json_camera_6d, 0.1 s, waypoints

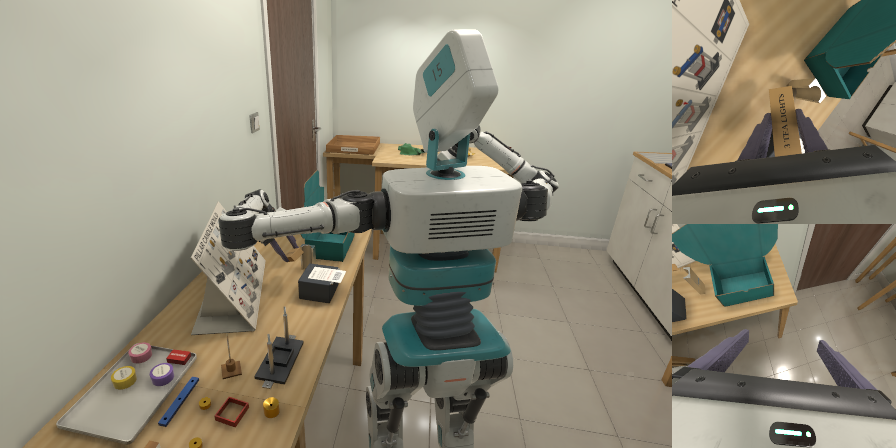R 349 -160 1571, -44 60 66, 62 -34 71, 128. L -160 102 1430, 34 67 66, 67 -66 34, 44. Base. Camera 810, -1 -91 -42
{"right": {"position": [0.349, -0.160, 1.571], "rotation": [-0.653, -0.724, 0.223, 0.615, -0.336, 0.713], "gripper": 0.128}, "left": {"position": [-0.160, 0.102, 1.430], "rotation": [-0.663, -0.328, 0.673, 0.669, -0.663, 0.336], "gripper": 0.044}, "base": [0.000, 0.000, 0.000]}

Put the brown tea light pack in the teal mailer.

{"right": {"position": [0.350, -0.160, 1.570], "rotation": [-0.657, -0.723, 0.216, 0.614, -0.346, 0.710], "gripper": 0.128}, "left": {"position": [-0.157, 0.096, 1.426], "rotation": [-0.663, -0.329, 0.673, 0.669, -0.663, 0.335], "gripper": 0.039}, "base": [0.000, 0.000, 0.000]}
